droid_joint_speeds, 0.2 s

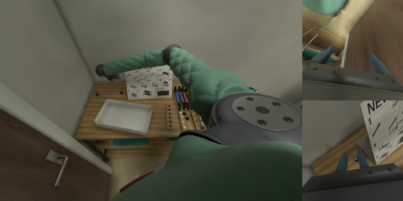R joints 74 35 -96 79 42 -87 -65, 938 -321 996, 31 -56 -77, -88 -48 0, 29. L joints -57 34 -15 121 -18 -34 37, 155 299 697, 49 -6 -87, 21 98 5, 110. Torso joints 899. Base. Head -38 50. Camera 118 -47 1654, 50 -40 -77, -62 -79 0

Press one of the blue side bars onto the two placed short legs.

[0.20, 0.14, 0.13, 0.28, 0.11, -0.27, -0.11, 0.74, 0.00, 0.00, 0.00, 0.00, 0.00, 0.00, 0.00, 0.00, 0.000, 0.000, 0.000, 0.00, 0.00, 0.00]
